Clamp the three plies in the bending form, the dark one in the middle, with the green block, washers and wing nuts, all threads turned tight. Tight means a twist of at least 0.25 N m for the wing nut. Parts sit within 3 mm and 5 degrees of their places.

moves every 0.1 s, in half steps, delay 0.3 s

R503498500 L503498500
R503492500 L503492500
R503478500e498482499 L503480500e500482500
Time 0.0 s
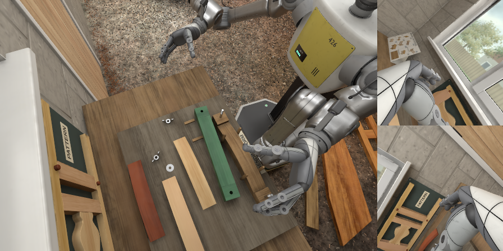C564 R493637388486510401405528516103t509490633i525612635m507613635r489613631e549680496 L538602270400505493493497600104t509510633i525388635m507387635r489387631e583685312

R503462500e500464497 L503464500e502468501
R504452498e498456499 L503452500e502458501
R504452498e497456497 L506452499e500458500
R503460500e501462498 L503462500e503464503
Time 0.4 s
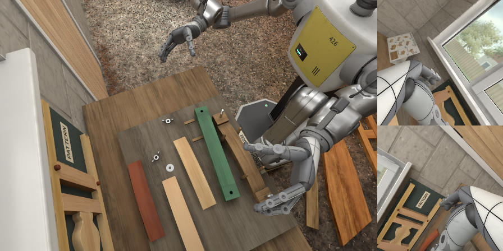C564 R492634388486510401405528516103t509490633i525612635m507613635r489613631e548678496 L537599270400506493493497600104t509510633i525388635m506387635r489387631e583683311

R502476501e506474499 L501476498e506478505
hold
L503498500
hold
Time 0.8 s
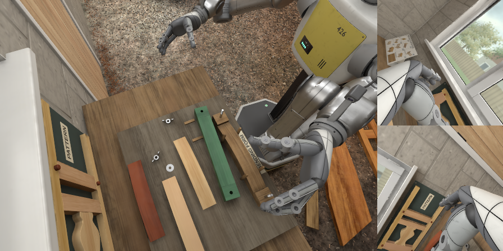C564 R493625388486510401405528516103t509490633i525612635m507613635r489613631e548669496 L537590270400506493493497600104t509510633i525388635m507387635r489387631e583673311

hold
hold
hold
L504496498496500499500
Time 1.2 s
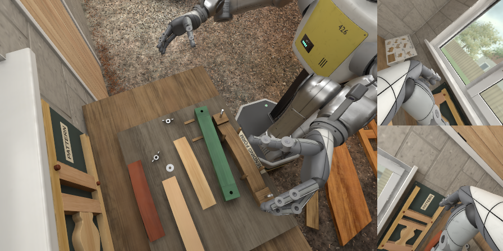C564 R492625388486510401405528516103t509490633i525612635m507613635r489613631e549668496 L537589270400506493493497600104t509510633i525388635m507387635r489387631e583672312

L504492495490498497500
L505488491481494495500e506502492
L506486487474492491500e508504491
L507482482465490486500e511504483
L508476481457488483500e515504479
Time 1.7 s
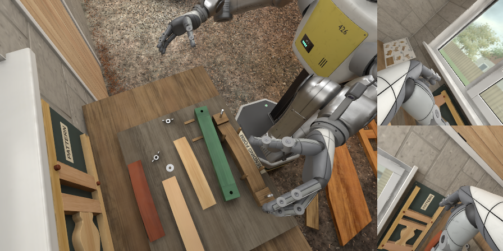C564 R493625388486510401405528516103t509490633i525612635m507613635r489613631e549668496 L538588269401507491491502600104t509510633i525388635m507387635r489387631e584672310

L509472479450486479500e517504473
L511470478442482476500e523506469
L510468475435478472500e525508466
L511464478429472467500e529506464
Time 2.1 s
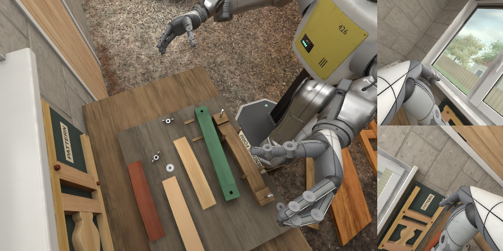C564 R493625388486510401405528516103t509490633i525612635m507613635r489613631e549668496 L539585265403515480486532594104t509510633i525388635m507387635r489387631e586673307

L512460479423468465500e532506461
L515456481416464460500e534504458
L514456486412458456500e538502456
L512454492407450452500e540500455
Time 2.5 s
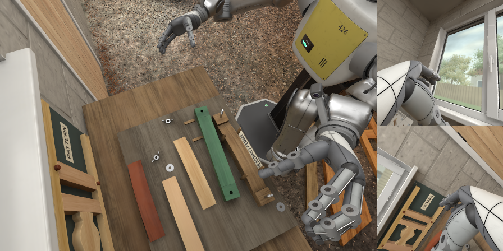C564 R493625388486510401405528516103t509490633i525612635m507613635r489613631e549668496 L541577259414521453485576563104t509510633i525388635m507387635r489387631e591673299

L510452500403446451500e542498455
L507452511398442450500e547496453
L502454520396436451500e549494453
R503498500 L497460532393434454500e548492454
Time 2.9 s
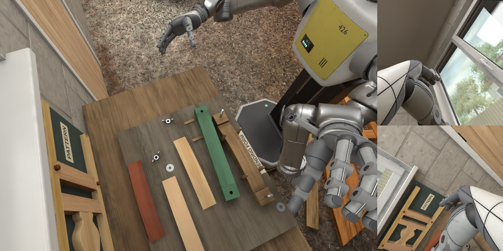C564 R493625388486510401405528516103t509490633i525612635m507613635r489613631e549668496 L544567255442504419508600499104t509510633i525388635m507387635r489387631e599673289

L490468544389432455500e551490454
L481480557385430457500e551486454
L474494567382430460500e551482457
L466512573380434466500e551480459
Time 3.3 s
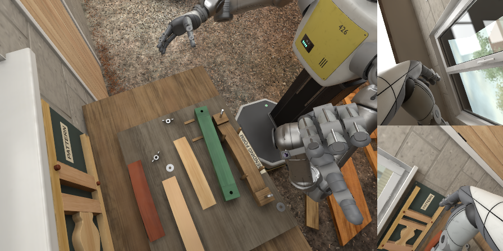C564 R493625388486510401405528516103t509490633i525612635m507613635r489613631e549668496 L545556260477451416556563447104t509510633i525388635m507387635r489387631e609671278

L459534578378438472500e554478459
L455558577378444475500e549476463
L453580570377452477500e549474465
L456600563377460479500e547472468
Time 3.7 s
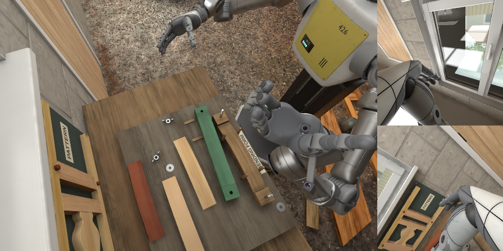C564 R493625388486510401405528516103t509490633i525612635m507613635r489613631e549668496 L539555277486404475592496462104t509510633i525388635m506387635r489387631e621667269

L464614553379470483500e544470472
L470630537385478486500e541468472
L481638523391486485500e539468475
L491642508396494485500e537468476
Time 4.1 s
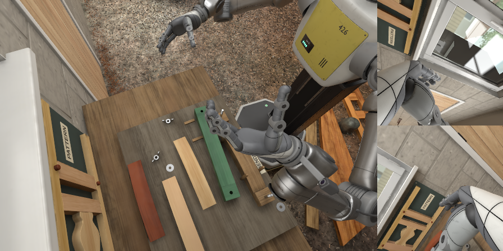C564 R493625388486510401405528516103t509490633i525612635m507613635r489613631e549668496 L527575295465422552594469515104t509510633i525388635m506387635r489387631e632661261

L501636496403502485500
L511630486412506485500
L521622478420510484500
L527610470429514486500
